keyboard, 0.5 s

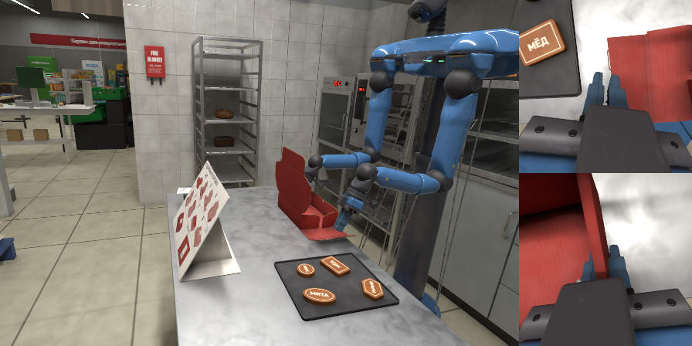R 193 577 1396, -44 89 -14, -30 0 95, 13. L 314 512 1006, -40 90 -17, -1 17 98, 10. Base. Camera 1398, 1 30 95, 100 -4 0

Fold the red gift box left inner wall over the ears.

R> x13 L> d5 f45 s12 i1 q14 j5 x3
